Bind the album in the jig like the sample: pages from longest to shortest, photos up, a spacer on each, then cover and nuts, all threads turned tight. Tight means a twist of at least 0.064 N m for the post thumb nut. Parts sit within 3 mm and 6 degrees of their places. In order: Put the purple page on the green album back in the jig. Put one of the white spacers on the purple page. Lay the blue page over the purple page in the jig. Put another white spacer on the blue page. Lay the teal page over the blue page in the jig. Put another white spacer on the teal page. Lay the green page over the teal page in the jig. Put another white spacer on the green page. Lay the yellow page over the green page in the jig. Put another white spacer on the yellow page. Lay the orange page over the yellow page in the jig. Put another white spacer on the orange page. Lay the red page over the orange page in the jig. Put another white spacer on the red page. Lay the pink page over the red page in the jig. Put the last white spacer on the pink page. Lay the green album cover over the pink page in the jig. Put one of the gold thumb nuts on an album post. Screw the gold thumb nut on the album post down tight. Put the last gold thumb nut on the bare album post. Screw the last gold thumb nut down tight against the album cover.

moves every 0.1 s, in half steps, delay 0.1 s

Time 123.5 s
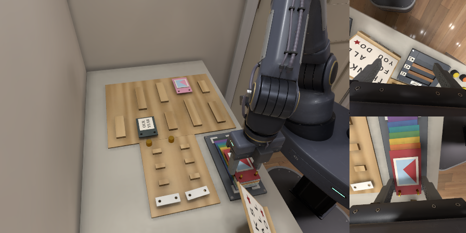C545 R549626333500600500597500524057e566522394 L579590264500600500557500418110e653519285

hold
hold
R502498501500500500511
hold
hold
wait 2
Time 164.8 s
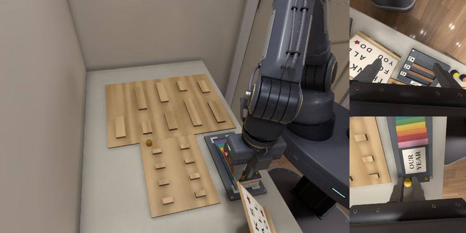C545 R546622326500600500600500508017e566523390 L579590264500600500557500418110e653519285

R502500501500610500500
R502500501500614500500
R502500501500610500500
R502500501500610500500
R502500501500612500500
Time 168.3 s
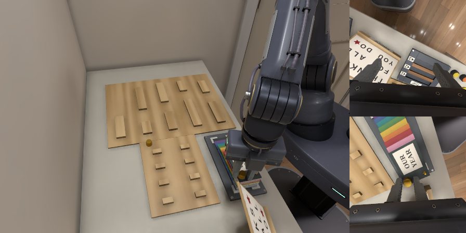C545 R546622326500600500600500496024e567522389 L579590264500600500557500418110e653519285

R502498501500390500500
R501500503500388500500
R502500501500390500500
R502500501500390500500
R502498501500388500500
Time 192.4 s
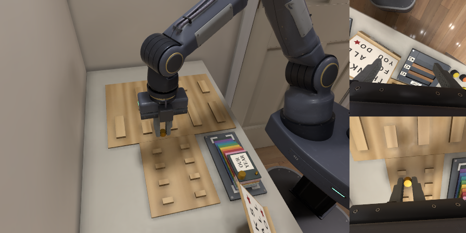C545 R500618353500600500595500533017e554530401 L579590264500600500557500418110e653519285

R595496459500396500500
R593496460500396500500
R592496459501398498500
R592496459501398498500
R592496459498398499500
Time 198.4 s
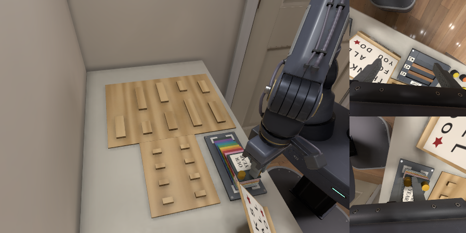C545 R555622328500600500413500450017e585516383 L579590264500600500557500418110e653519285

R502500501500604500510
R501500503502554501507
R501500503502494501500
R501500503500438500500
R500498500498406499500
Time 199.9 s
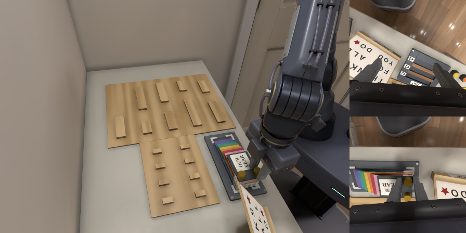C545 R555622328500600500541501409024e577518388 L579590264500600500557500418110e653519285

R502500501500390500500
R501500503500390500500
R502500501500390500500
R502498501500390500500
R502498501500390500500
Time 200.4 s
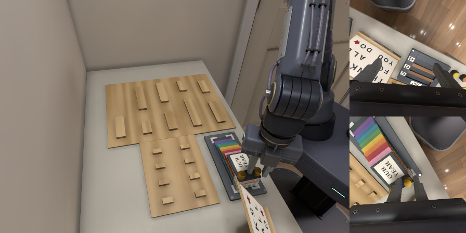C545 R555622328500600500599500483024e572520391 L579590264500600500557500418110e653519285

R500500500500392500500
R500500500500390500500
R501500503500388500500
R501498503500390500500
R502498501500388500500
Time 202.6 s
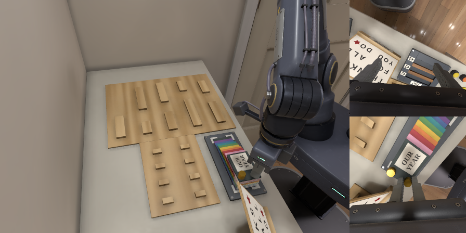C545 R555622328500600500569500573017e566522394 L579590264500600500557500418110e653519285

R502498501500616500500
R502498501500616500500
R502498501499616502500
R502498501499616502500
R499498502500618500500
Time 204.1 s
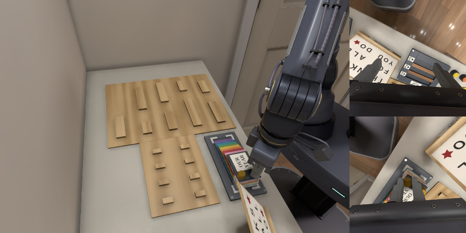C545 R555622328500600500434500425017e583517384 L579590264500600500557500418110e653519285

R501498503500618500500
R502498501500608500510
R502498501500554500507
R502498501500494500500
R499498502500440500500
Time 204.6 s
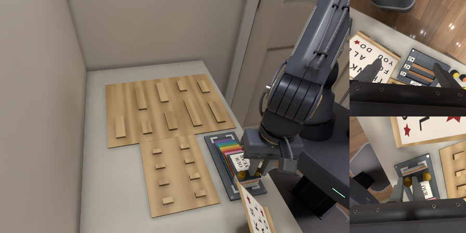C545 R555622328501600500400501503017e589516380 L579590264500600500557500418110e653519285

R499498502500406500500
R501500503500392500500
R502500501499388502500
R502498501500392500500
R502498501500392500500
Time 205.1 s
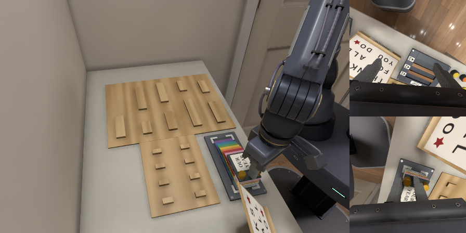C545 R555622328500600500426500433024e584517384 L579590264500600500557500418110e653519285

R502500501500390500500
R502500501500390500500
R502498501500392500500
R501498503500390500500
R501498503500392500500
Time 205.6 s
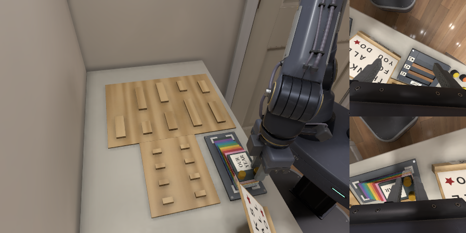C545 R555622328500600500514500401024e578518387 L579590264500600500557500418110e653519285

R502500501500388500500
R502500501500390500500
R502500501500390500500
R502498501500390500500
R502498501500390500500
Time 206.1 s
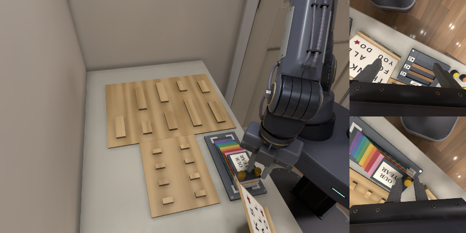C545 R555622328500600500589500455024e573519390 L579590264500600500557500418110e653519285

R502498501500388500500
R501500503500392500500
R501500503500390500500
R502500501500390500500
R502498501500390500500
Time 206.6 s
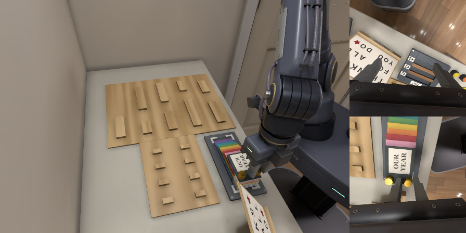C545 R555622328500600500587500549024e568522393 L579590264500600500557500418110e653519285

R502498501500390500500
R500498500500390500500
R502500501500396500488
R502500501500418500500
R502500501500452500500
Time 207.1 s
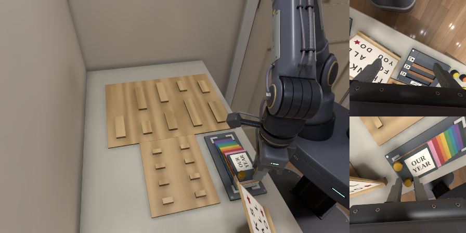C545 R555622328500600500509500600024e563524395 L579590264500600500557500418110e653519285

R502498501499520502500
R502498501499578502500
R502498501500610500493
R502498501500618500504
R500498500500618500500
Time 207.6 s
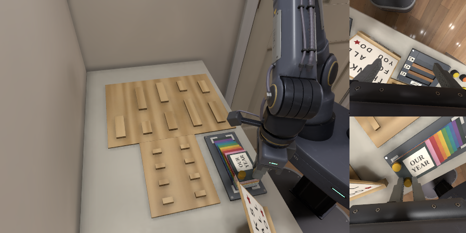C545 R555622328500600500534500594017e564523395 L579590264500600500557500418110e653519285

R502498501500618500500
R502498501500616500500
R502498501500616500500
R502498501500616500500
R500498500500618500500
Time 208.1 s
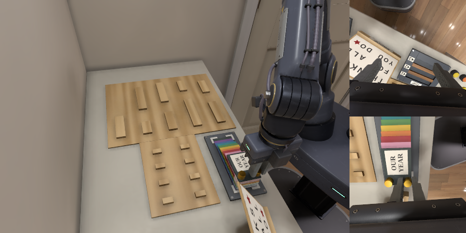C545 R555622328500600500598500519017e569521392 L579590264500600500557500418110e653519285

R500498500500614500500
R500498500500618500500
R502500501501618503500
R501500503501618503500
R501498503500616500500
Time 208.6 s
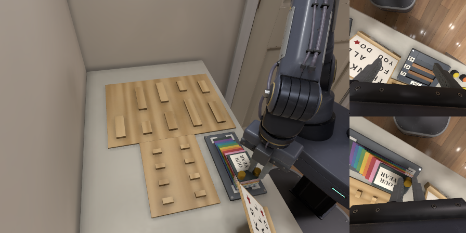C545 R555622328500600500566500425017e575519389 L579590264500600500557500418110e653519285

R499498502500618500500
R500498500500616500500
R500500500499618502500
R502500501499618502500
R501498503499618502500
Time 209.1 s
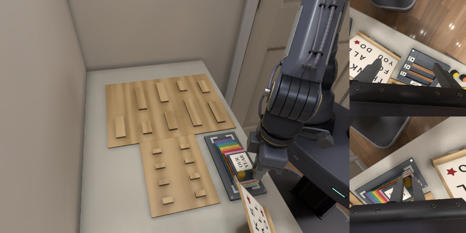C545 R555622328501600500470500405017e580517386 L579590264500600500557500418110e653519285

R501498503500618500500
R501498503500618500500
R502500501500616500500
R502500501500610500500
R502498501500572500500
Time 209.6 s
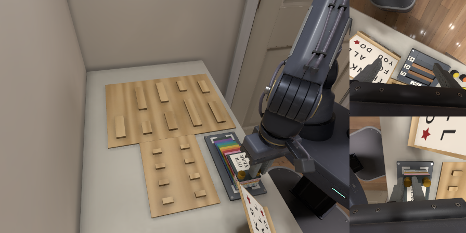C545 R555623328500600500403500477017e587516382 L579590264500600500557500418110e653519285

R501498503500530500500
hold
hold
R501498503502484501510
R501498503502464501507
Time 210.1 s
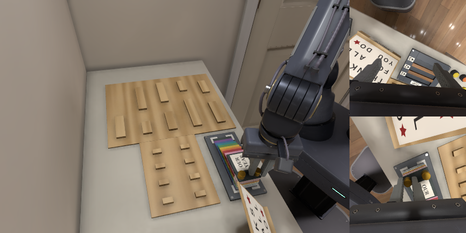C545 R555623328500600500400500509017e589516380 L579590264500600500557500418110e653519285

R501498503500430500500
R501498503500404500500
R501498503500390500500
R502500501500386500500
R500500500500386500500
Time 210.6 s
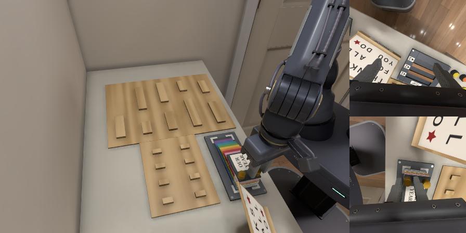C545 R555623328500600500415500448024e585516383 L579590264500600500557500418110e653519285

R502500501500386500500
R502498501500386500500
R502498501500384500500
R502498501500388500500
R502498501500388500500
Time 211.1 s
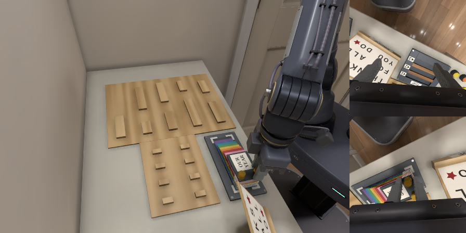C545 R555623328500600500499500400024e579518387 L579590264500600500557500418110e653519285

R502500501500386500500
R502500501500386500500
R502500501500388500500
R501498503500386500500
R502498501500388500500
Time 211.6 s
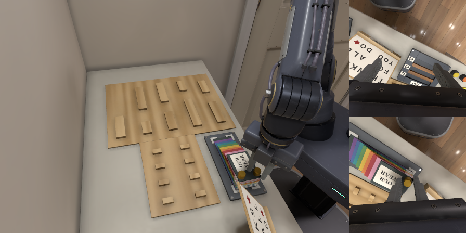C545 R555623328500600500584500446024e573519390 L579590264500600500557500418110e653519285

R502498501500386500500
R502500501500386500500
R502500501500386500500
R500500500500386500500
R502498501500386500500
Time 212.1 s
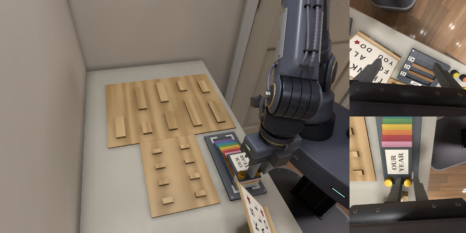C545 R555623328500600500591500541024e568521393 L579590264500600500557500418110e653519285

R501498503500388500500
R501498503500386500500
R500500500500386500500
R502500501500390500486
R502498501500416500500
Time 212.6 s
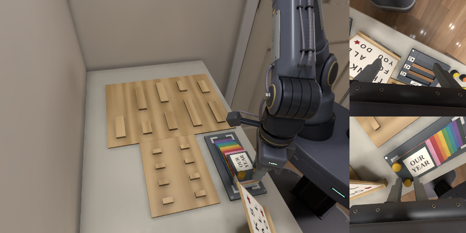C545 R555623328500600500513500599024e563524395 L579590264500600500557500418110e653519285

R502498501499450502500
R502498501499516502500
R502500501500572500500
R502500501500602500500
R502500501500606500500
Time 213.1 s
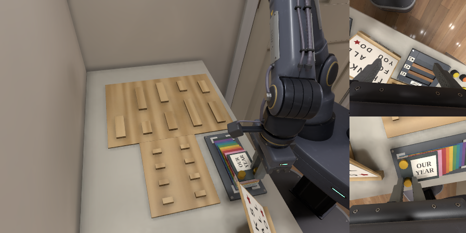C545 R555623328500600500497500600017e562525396 L579590264500600500557500418110e653519285

R502500501500606500500
R502500501500606500500
R502500501500608500500
R502500501500608500500
R500500500500608500500
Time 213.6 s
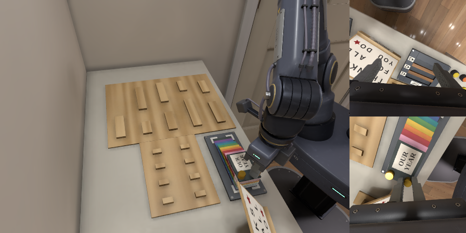C545 R555623328500600500579500561017e567522393 L579590264500600500557500418110e653519285

R500500500500608500500
R500500500499606502500
R500500500499608502500
R500500500500608500500
R500500500500608500500
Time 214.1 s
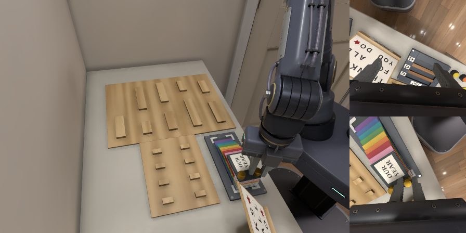C545 R555623328500600500596500471017e572520391 L579590264500600500557500418110e653519285

R500500500500604500500
R500500500500608500500
R500500500500606500500
R500500500500606500500
R499500502499608502500
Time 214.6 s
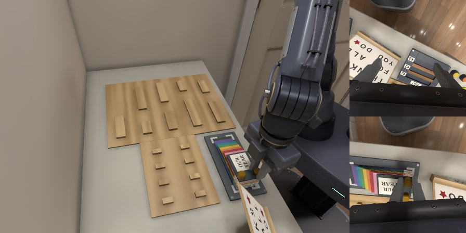C545 R555623328501600500533500405017e576518388 L579590264500600500557500418110e653519285

R499500502501606503500
R499500502502606501500
R501500503500606500500
R502500501500596500500
R502498501500580500500
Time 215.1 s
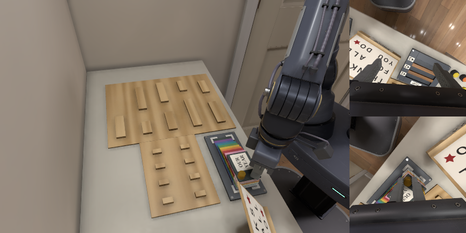C545 R555623328500600500443500418017e582517385 L579590264500600500557500418110e653519285

R502498501500564500500
R503498499499554502500
R502500501499544502500
R502500501500534500500
R501498503500520500500
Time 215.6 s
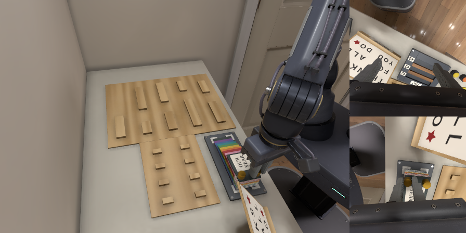C545 R555623328500600500408500461018e586516382 L579590264500600500557500418110e653519285

R501498503500508500500
hold
hold
R502498501500500500510
hold
hold
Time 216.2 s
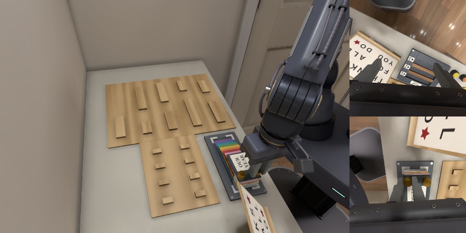C545 R555623328500600500405500469017e586516382 L579590264500600500557500418110e653519285

hold
hold
hold
R499492502
R499478502
R502456501
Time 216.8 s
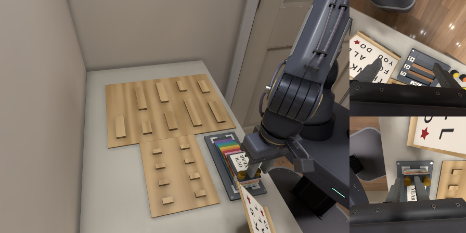C545 R555622328500600500405500469027e587516382 L579590264500600500557500418110e653519285

R506434502
R515418506500500500540
R526412508500500500540
R539416510500500500540
R548416511500500500540
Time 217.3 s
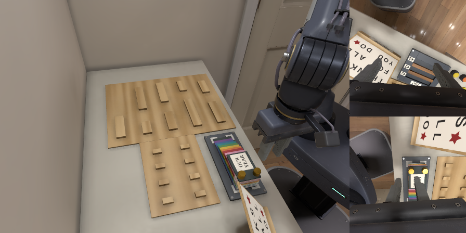C545 R559603329500600500405500469027e590514392 L579590264500600500557500418110e653519285

R547432513500500500540
R535452510500500500533
R521472505
R508488503
hold
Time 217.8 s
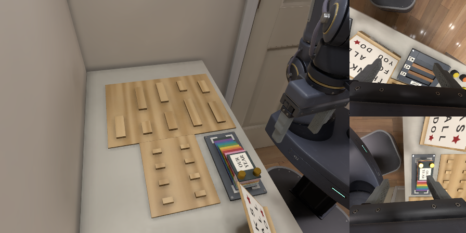C545 R567590331500600499405500469080e592513403 L579590264500600500557500418110e653519285

hold
R502500501
hold
hold
hold
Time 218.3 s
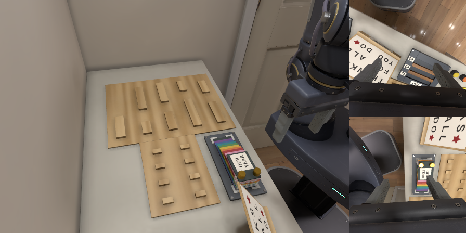C545 R567590331500600500405500469080e592513403 L579590264500600500557500418110e653519285

hold
hold
hold
hold
hold
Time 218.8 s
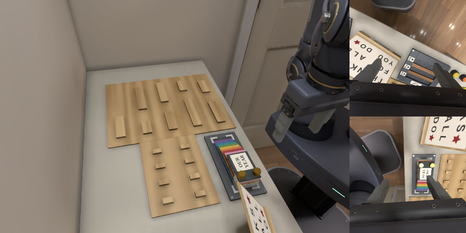C545 R567590331500600500405500469080e592513403 L579590264500600500557500418110e653519285

done
